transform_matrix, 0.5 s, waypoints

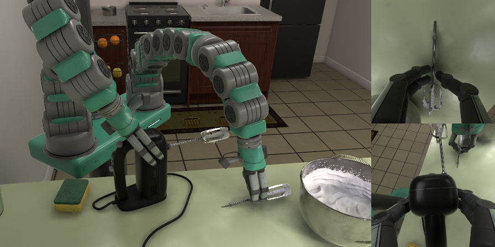R 477 -328 149, 29 46 -84, 85 -53 0, 72, tips 0 -45 145, 12 44 147, -12 45 146. L 722 -198 24, 22 0 -97, -67 73 -16, 8, tips 0 13 145, 12 -12 146, -12 -12 146. Camera 925 -913 612, -45 76 -47, 85 52 3
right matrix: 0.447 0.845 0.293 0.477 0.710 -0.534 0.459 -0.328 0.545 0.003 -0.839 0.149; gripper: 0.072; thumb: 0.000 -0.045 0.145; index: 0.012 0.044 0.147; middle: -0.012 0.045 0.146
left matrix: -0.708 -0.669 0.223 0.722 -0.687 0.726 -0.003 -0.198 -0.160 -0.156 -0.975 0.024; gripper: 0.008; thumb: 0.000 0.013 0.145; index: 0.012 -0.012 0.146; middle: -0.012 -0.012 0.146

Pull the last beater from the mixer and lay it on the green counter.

right matrix: 0.447 0.845 0.293 0.478 0.709 -0.534 0.459 -0.328 0.545 0.003 -0.838 0.149; gripper: 0.056; thumb: 0.000 -0.015 0.140; index: 0.012 0.021 0.144; middle: -0.012 0.021 0.143
left matrix: -0.681 -0.676 0.281 0.693 -0.717 0.694 -0.067 -0.201 -0.150 -0.247 -0.957 0.216; gripper: 0.021; thumb: 0.000 0.020 0.146; index: 0.012 -0.019 0.147; middle: -0.012 -0.018 0.146
